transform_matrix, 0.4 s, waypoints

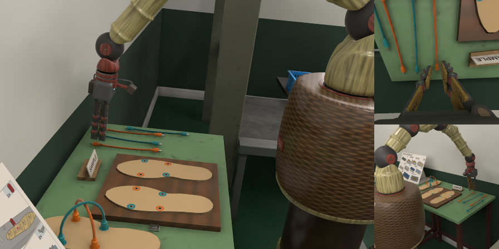R 753 -96 53, 10 -1 -99, 6 100 0, 26. Camera 537 1000 589, -5 -91 -41, -100 1 9
matrix: -0.993 0.058 0.105 0.753 0.058 0.998 -0.009 -0.096 -0.105 -0.003 -0.994 0.053; gripper: 0.026

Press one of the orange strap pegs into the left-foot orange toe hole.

matrix: -0.992 0.067 0.104 0.750 0.066 0.998 -0.010 -0.095 -0.105 -0.003 -0.994 0.025
